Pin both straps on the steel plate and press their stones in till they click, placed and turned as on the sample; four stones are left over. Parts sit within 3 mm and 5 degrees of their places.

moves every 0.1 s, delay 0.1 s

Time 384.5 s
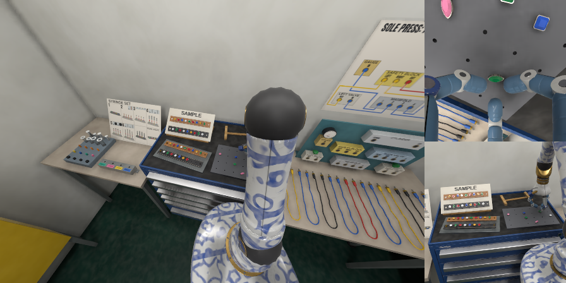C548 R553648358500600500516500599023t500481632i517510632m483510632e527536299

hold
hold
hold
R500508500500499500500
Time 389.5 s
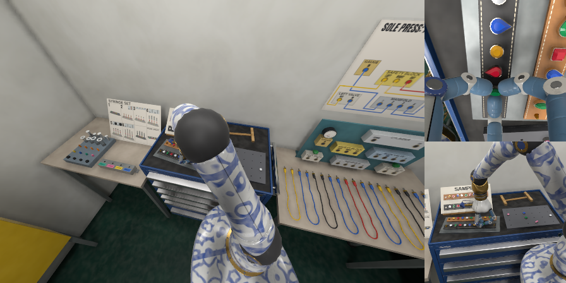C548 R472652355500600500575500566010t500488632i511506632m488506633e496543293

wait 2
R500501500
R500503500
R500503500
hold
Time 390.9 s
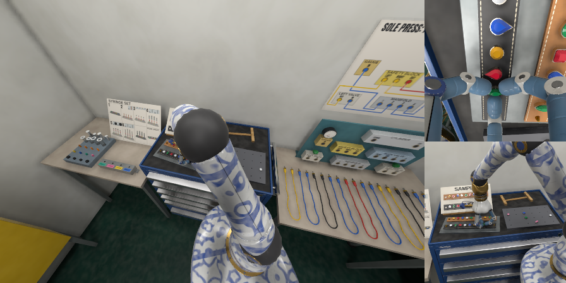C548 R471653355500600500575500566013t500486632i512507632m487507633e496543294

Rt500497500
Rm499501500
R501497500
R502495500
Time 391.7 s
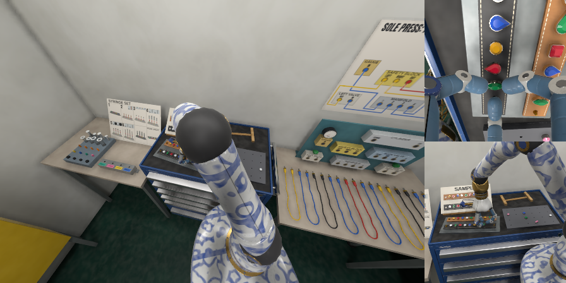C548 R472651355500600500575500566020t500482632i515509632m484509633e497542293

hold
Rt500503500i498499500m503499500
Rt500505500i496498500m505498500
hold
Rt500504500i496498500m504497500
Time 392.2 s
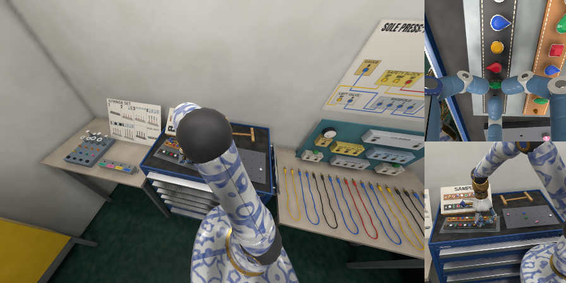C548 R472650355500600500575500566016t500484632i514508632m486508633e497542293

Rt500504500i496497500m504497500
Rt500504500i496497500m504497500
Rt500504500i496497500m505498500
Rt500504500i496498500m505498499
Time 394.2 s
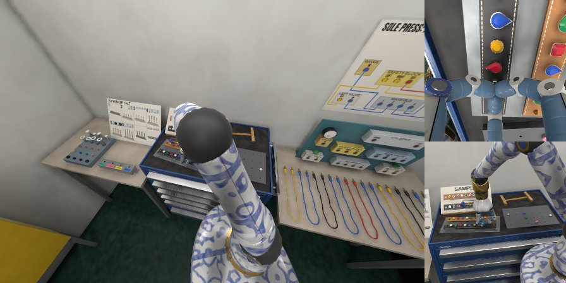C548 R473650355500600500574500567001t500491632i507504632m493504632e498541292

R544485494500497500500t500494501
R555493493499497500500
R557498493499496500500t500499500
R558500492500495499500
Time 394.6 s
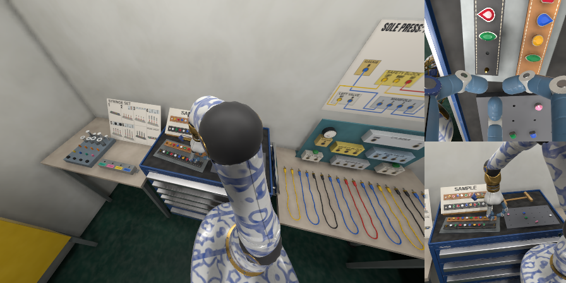C548 R489644353499600500572500569021t500481633i516509632m484509632e509536288

R558500492500495499500
R558500492499496499500
R558500493499496499500
R557500492500495499500
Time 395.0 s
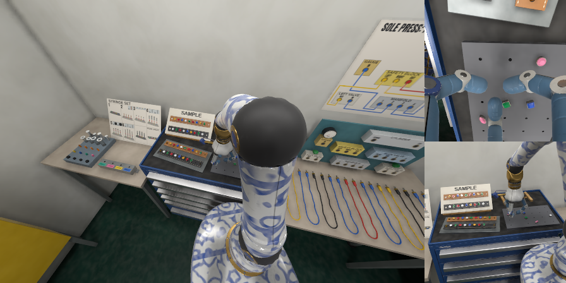C548 R514644350499600500567500574021t500481633i516510632m484509633e521532285

R557500492500495499500
R559500492500496499500
R557500493500496499500
R554502493500496499500
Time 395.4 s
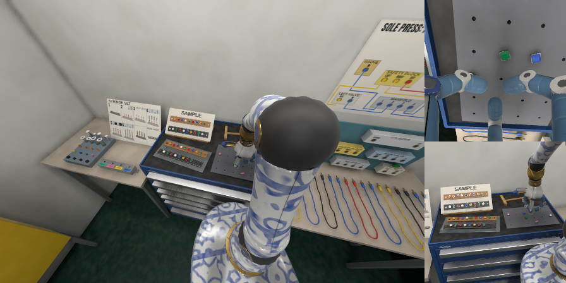C548 R541644347499600501561500579021t500481633i516510632m484509633e529531283

R548505494500497499500
R537510496499498499500
R524513498e495505520
R511510499500499499500
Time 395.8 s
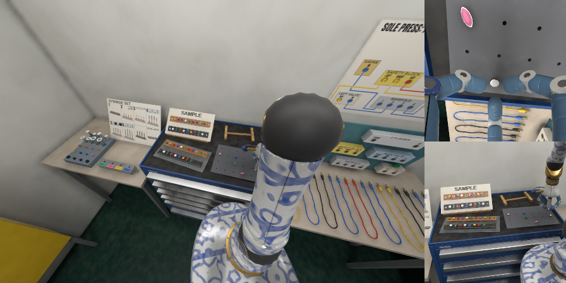C548 R558646345499600500558500581021t500481633i516510632m484509633e530532288

hold
R501500500
hold
R500501500
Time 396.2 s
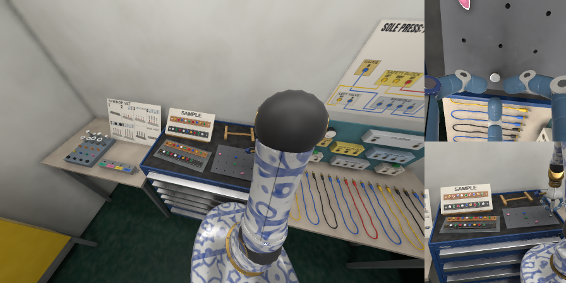C548 R561648345500600500557500582021t500481633i516510632m484509633e529533291

R500508500
R500514500
R500516500
R500513500
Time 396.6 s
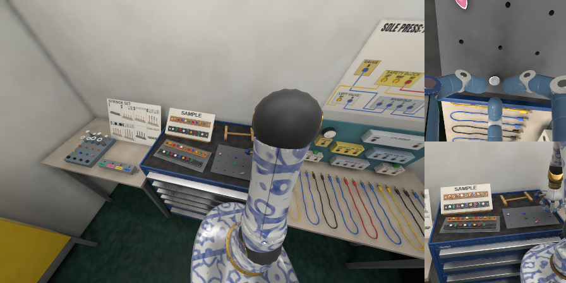C548 R561651345500600500557500582021t500481633i516510632m484509633e529534294

R500507500
R500502500
hold
hold
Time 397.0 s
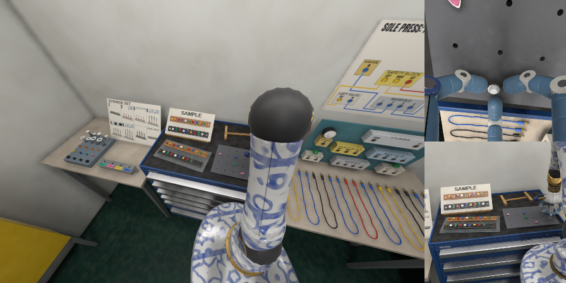C548 R561655345500600500557500582021t500481633i516510632m484509633e528535297

Rt500503500i498499500m502499500
Rt500505500i496498500m504498500
Rt500505500m504498500
Rt500505500i496497500m504498500
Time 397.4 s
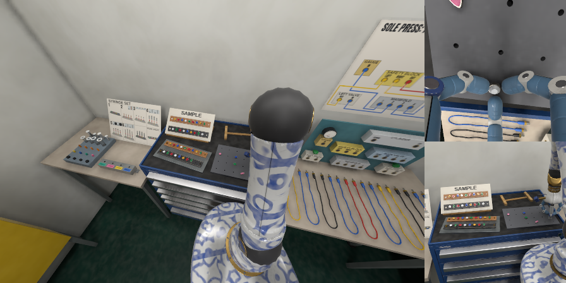C548 R561655345500600500557500582016t500485633i514508632m486508633e529535297

Rt500504500i496497500m504498500
Rt500504500i496497500m504498500
Rt500499500i496498500m504497500
Rt500501499i499500499m501499499
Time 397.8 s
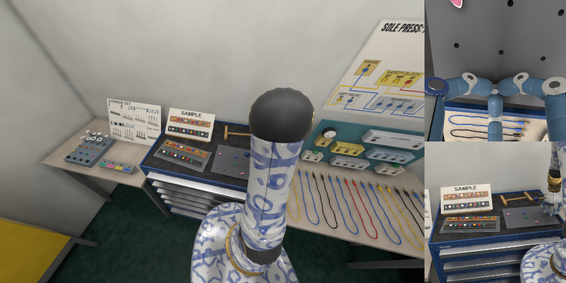C548 R561655345500600500557500582008t500488633i510506633m489507633e529535297

Rt500503498i496498497m504498497
Rt500505497i496498496m505498496
R500499500i496497496
R499489500
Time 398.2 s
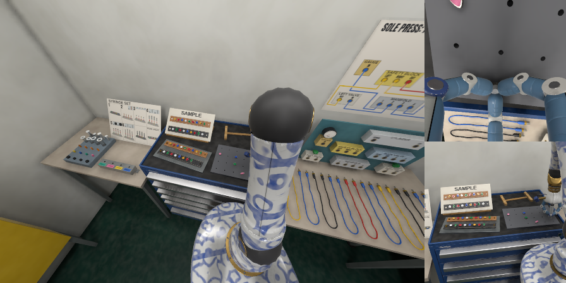C548 R561655345500600500557500582008t500488633i510506633m490506633e529535297

R495478501
R481470502t500504498m504497497
R466469504
R454480506i495497497
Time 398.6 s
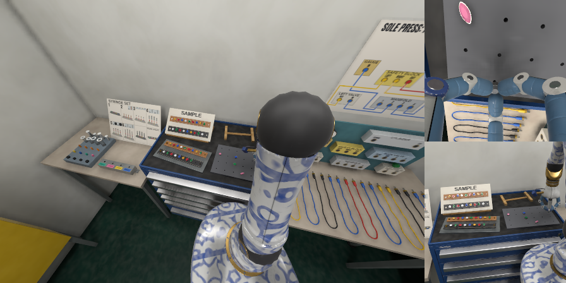C548 R556645345500600501557499582008t500488633i511506632m490507633e529532289

R446492507t500504497m504497496
R442498508
R441500507
R442500507
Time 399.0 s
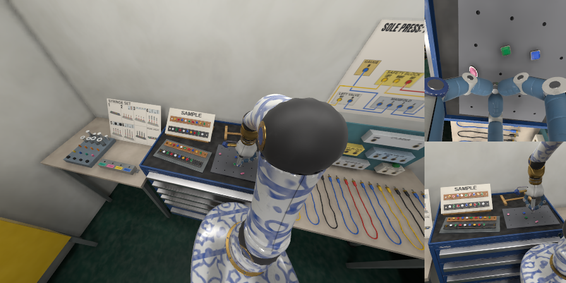C548 R533641348501600500557499582008t500488633i510506633m490507633e528531282

R443500507
R442500507
R442501507
R442500507e473507508
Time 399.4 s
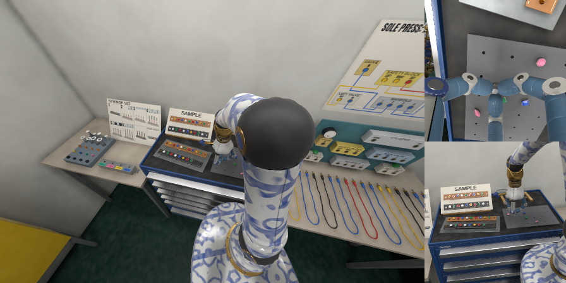C548 R509641350501600500557499582008t500488633i510506633m490507633e521532284

R443501507
R447504506
R454509506
R467514504
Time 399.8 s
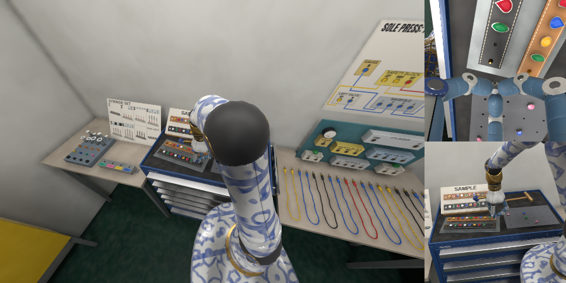C548 R486643352501600500558500582008t500488633i510506633m490507633e510535287

R480516503
R491511502
Rt500503498i496496497m503497498
Ri497497497
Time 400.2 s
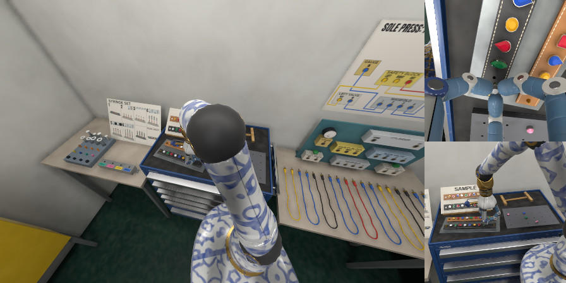C548 R478648353500600500557500582008t500488633i510506633m490506633e502539291

hold
hold
hold
R500504500
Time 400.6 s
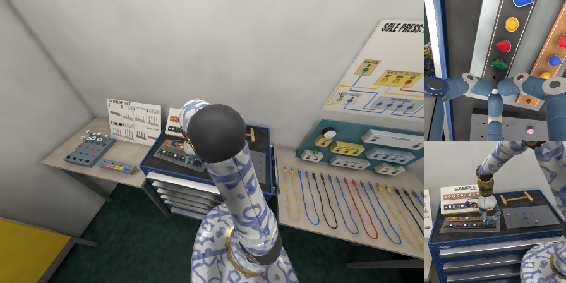C548 R478648353500600500557500582008t500488633i510506632m489506633e503539291

R500508499
R500510500
R500509500
R500505500
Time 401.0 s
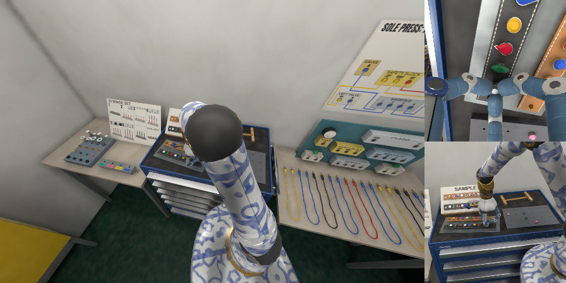C548 R478651353500600500558500582008t500488633i511506632m489506633e502540292

hold
Ri496497498m503498499
Rt500504497m504498499
Rt500505497
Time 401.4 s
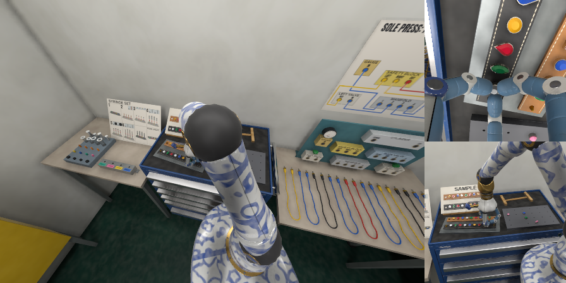C548 R478651353500600500557500582008t500488633i511505632m489506632e501540292

R499499500
R499498500i495497498
R499500500i495497497m504497498
R500503500t500503498i496498498m502498498
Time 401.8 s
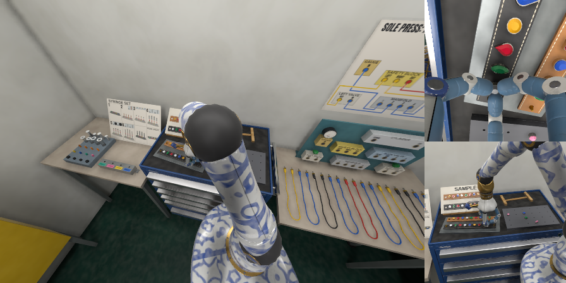C548 R478651353500600500557500582008t500488633i511506633m489506633e501540292

hold
hold
Rm503498498
hold
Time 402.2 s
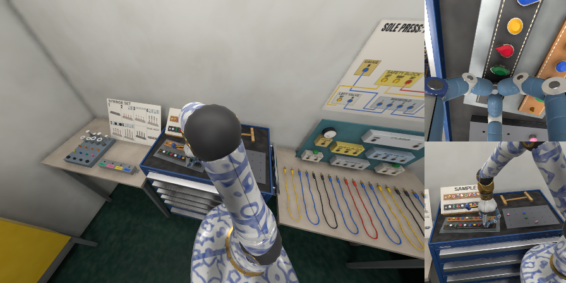C548 R478652353500600500557500582008t500488633i510506633m489506633e501540292

R500501500
R500504500
R500508500
R500510500
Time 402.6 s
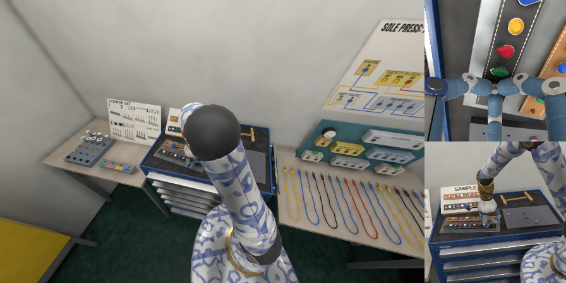C548 R478653353500600500557500582008t500488633i510506633m489506633e501540293

R500512500i497497497
R500511500i496498498m505497498
Rt500504499m506497498
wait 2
R500505500t500502500i498498500m503498500
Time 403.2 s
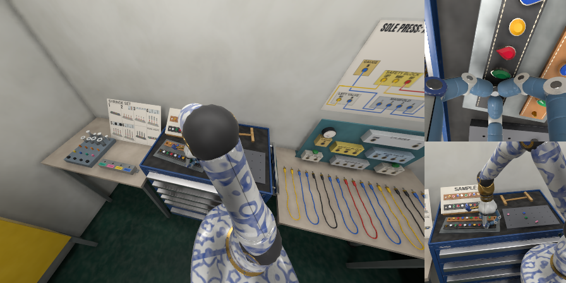C548 R477654354500600500557500582009t500488631i510506631m488507631e500541294

R500501500t500499500i499500500m501500500
R500499500i501500500m499500500
R500499500t500498500i502501500m498501500
Rt500497500i503502500m498501500
R500497500t500495500i505503500m496503500
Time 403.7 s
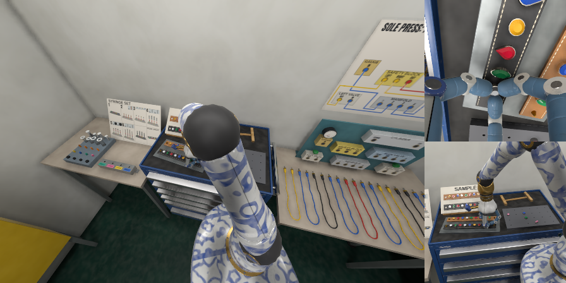C548 R478653353500600500557500582010t500487631i511506631m488507631e501541293

R500486501t500489502i510506501m491505501
R498474501t500485502i514508501m487508501
R488465504t500484505i516509507m484509507
R476462508t500484509i516509512m485509512
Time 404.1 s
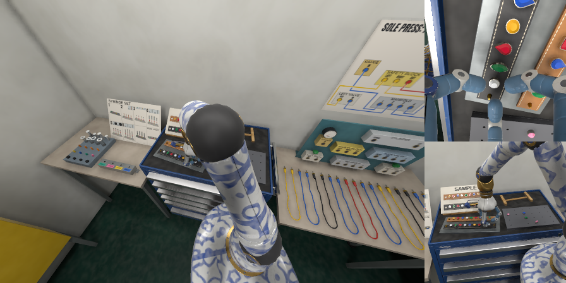C548 R477648353500600500557500582031t500476633i520512632m480512632e503539291

R462462513t500483512i516509513m484509512
R452463516t500482509i516509508m483510508
R448466517t500480505i516509504m483510504
R450468517t500483501i515508501m485508501
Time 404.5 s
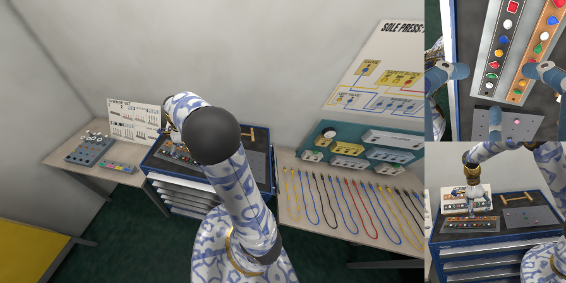C548 R463631358500600500558500582076t500455645i540523645m460523645e499540291

R460474514t500489500m491505500
R471481510t500494500i505503500
R483490505t500498500
hold
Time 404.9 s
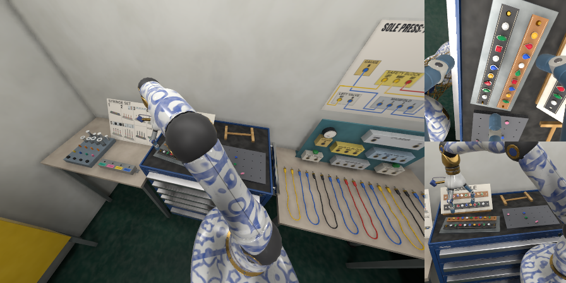C548 R444619364500600500558500582109t500437647i554531647m446531647e490548297

hold
hold
R505506505500498500500t500505500i498499500m503499500
R511512508500496500500t500510500i493496500m508496500
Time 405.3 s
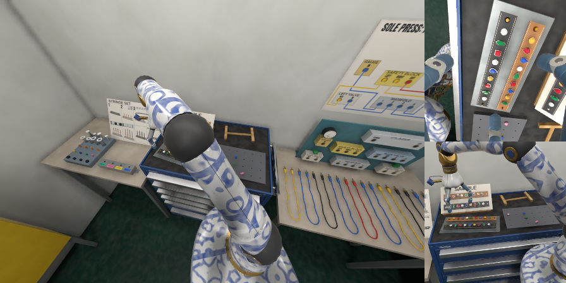C548 R444619364500600500558500582109t500437646i554531647m446531647e490548297

R514515510500495500500t500513500i490494500m511494500
R515515510500494500500t500509500i490494500m511494500e501501503
R515516510500493500500i490494500m510494499
R514516510500492500500t500502500i490494496m510494494
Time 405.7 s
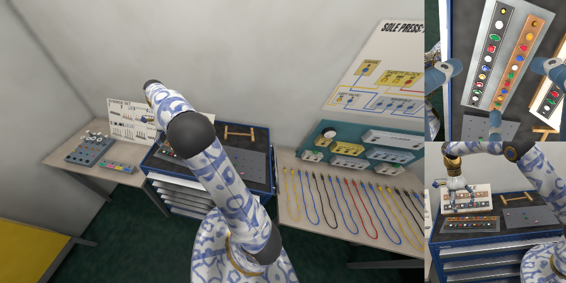C548 R449625368500600500552500586087t500450647i546526647m456526646e490549299

R514516509500492500500t500504500i490494493m510494491
R514515509501493500500t500508497i489494489m511493488
R515515510501493500500t500511492i489494489m511494491
R514515510500494500500t500512489i490495493m510494495
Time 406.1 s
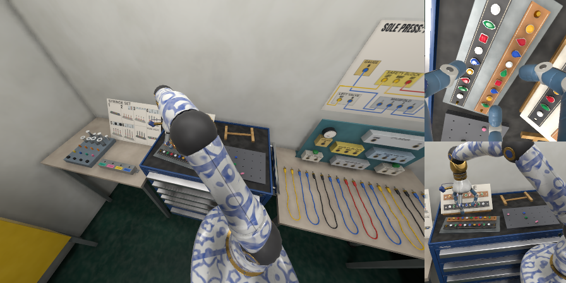C548 R455632372500600500542500591063t500454646i533519640m469518638e492550302

R512517508500495500500t500512489i491495496m509495498
R509517506500495500500t500510493i491495499m510494499
R506516504t500507497i495497500m505497500
R505516503t500505499i496497500m504497500
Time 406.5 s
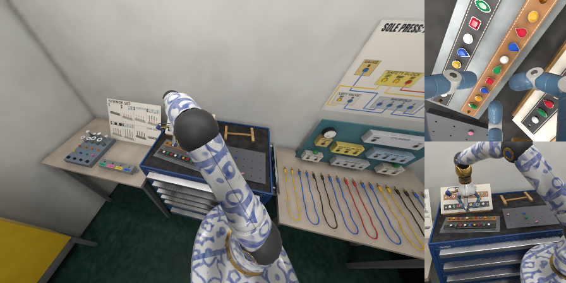C548 R460639375500600500534500594035t500470634i521512633m480511633e492551305

R503516502t500506500i496497500
R501513500t500507500m502499500
R500508500
Rt500505500i499500500
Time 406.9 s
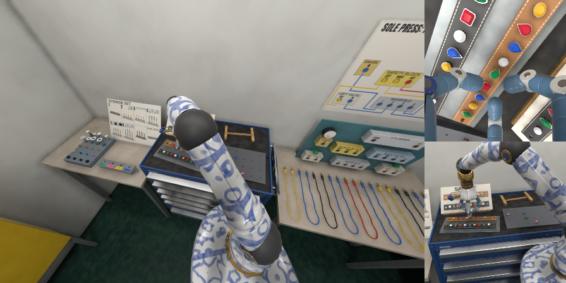C548 R461646376500600500533500594023t500477633i516509633m484509633e492553307

Rt500500499i498499499m502499499
Rt500502498i495498497m505497497
R500501500t500500499i499500500m501500500
R500507500t500502501i501501501m498501501
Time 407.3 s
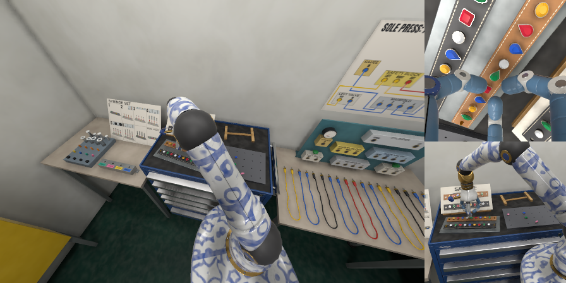C548 R461646376500600500533500594018t500481632i514508632m486508632e491553307

R500514499
R500515499m498501501
R500513500
hold
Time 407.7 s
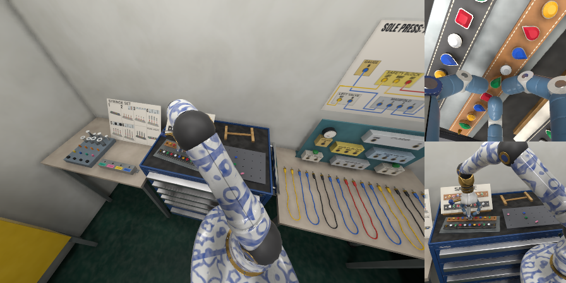C548 R461651376500600500533500594018t500483633i514509633m485509632e490554308

R501502500
hold
R500500500
Rt500503500i498498500m502498500
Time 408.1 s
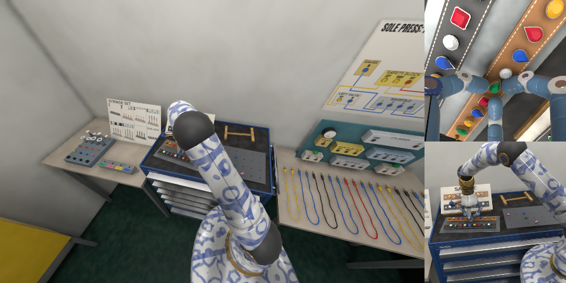C548 R461653376500600500533500594018t500483633i515509633m485509633e490555309

Rt500505500i496497500m504497500
Rt500505500i496497500m504497500
Rt500505500i495498500m505497500
Rt500505500i495498500m505498500
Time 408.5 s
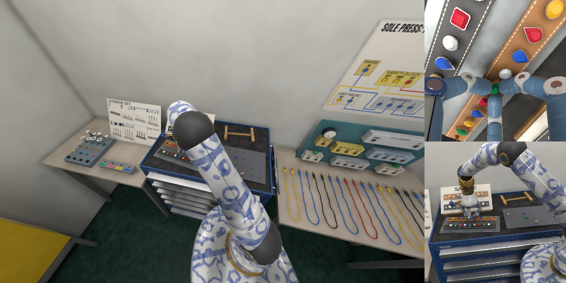C548 R461653376500600500533500594010t500487633i511506633m488506633e490555309

Rt500500499i499500499m501500499
Rt500502498i497498497m504498497
Rt500503496i495497495m505497495
R501498500
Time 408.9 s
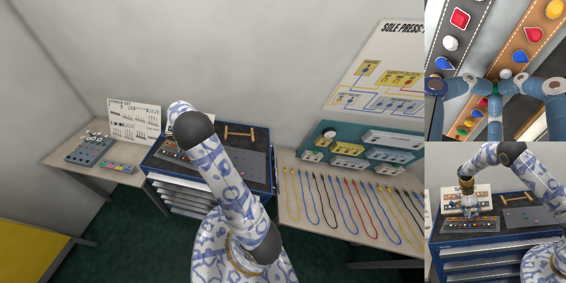C548 R461653376500600500533500594008t500488633i511506633m490506633e490555309

R503487500500499500500
R508477500500497500500t500503498
R526473501500493500500
R544477502500489500500
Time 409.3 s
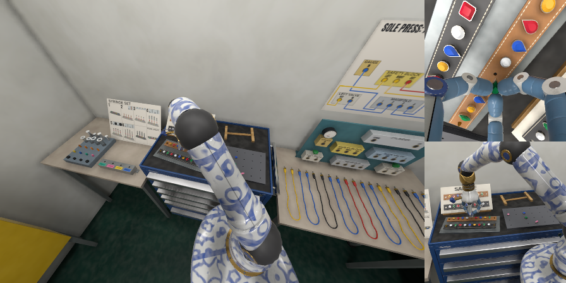C548 R466645377500600500528500596008t500488632i511506633m490506633e495551307

R556485503500486500500
R561494503500484500500
R562499503499483499500
R561501503499484499500
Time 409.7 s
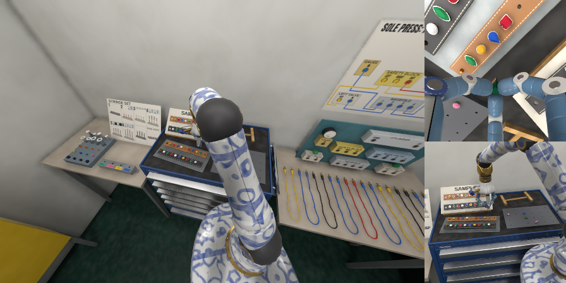C548 R487642378499600501509499600008t500488633i511506633m490506633e504545306

R556505503500486500500e519496503
R548511502500488500500m504496497
R533516501500492499500
R520519501500496499500
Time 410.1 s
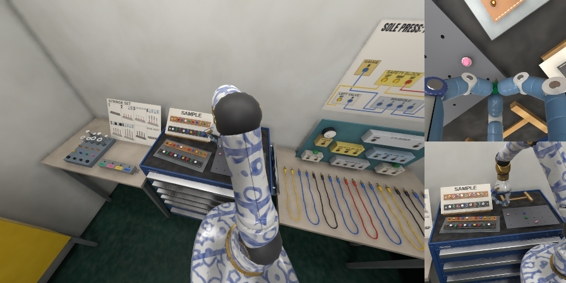C548 R510645379499600500489500599008t500488633i511506633m490506633e513543307

R508512501500498499500
R502505500
hold
hold
R500506500500510500500
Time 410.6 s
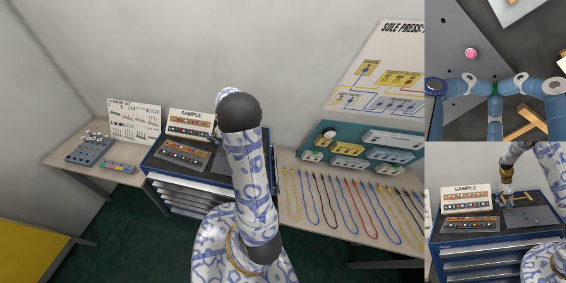C548 R513649380500600500487500599008t500488633i511506633m489506633e514544310

R500511500500518500500
R500511500500514500500
R500508500
R500504500
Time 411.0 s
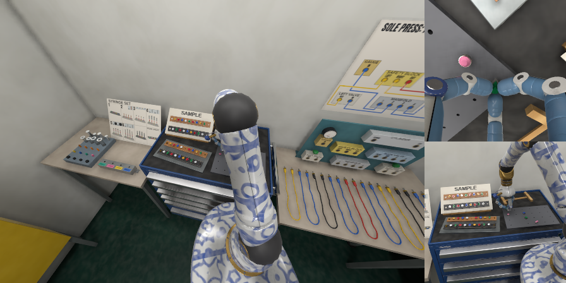C548 R513653379500600500504500600008t500488633i511506633m489506633e513546311

hold
hold
hold
R500502500
R500504500
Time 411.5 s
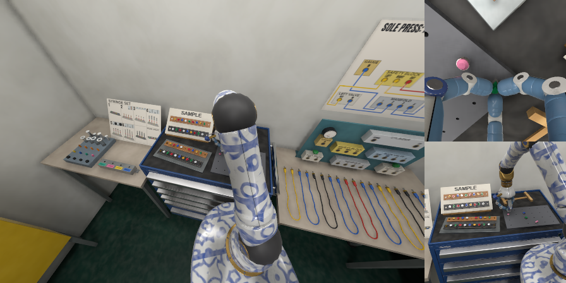C548 R513654380500600500504500600008t500488633i511506633m489506633e512546312

hold
hold
hold
Rt500502499i497498498m502498498
Rt500500499i499500500m501500500
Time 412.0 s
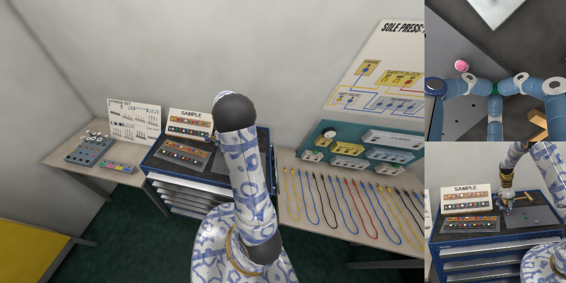C548 R513655380500600500504500600008t500488633i511506633m489506633e512546312

Rt500499500i501501500m499501500
Rt500498500i502501500m498501500
Rt500497500i503501500m497501500
Rt500494500i506503500m495503500
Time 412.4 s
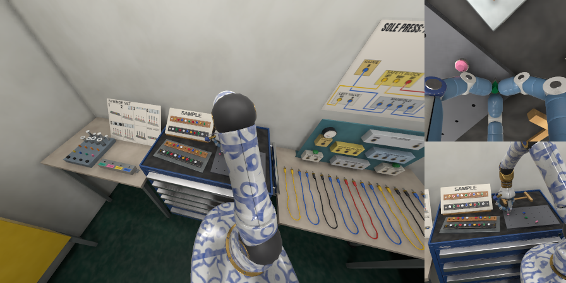C548 R513655380500600500504500600011t500486633i512507633m488507633e512546312

hold
Ri503502500
hold
hold
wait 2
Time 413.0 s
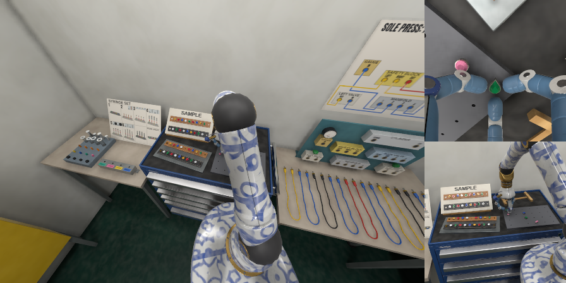C548 R513655380500600500504500600022t500481632i516509633m484509633e512546312

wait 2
R501493498
R503480495500499500500
R510473482500495500500
R520474465500491500500
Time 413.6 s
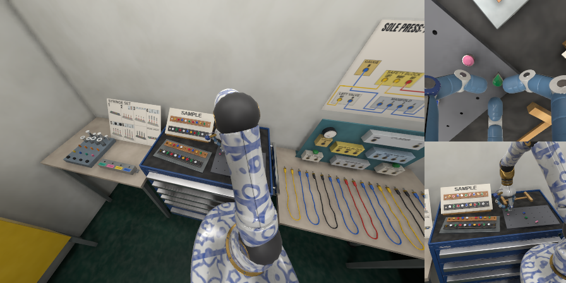C548 R514650378500600500503500600022t500481632i516509633m484509633e513544310

R527483453500489500500
R529494449499489500500
R525505456499491500500
R518513467499494499500
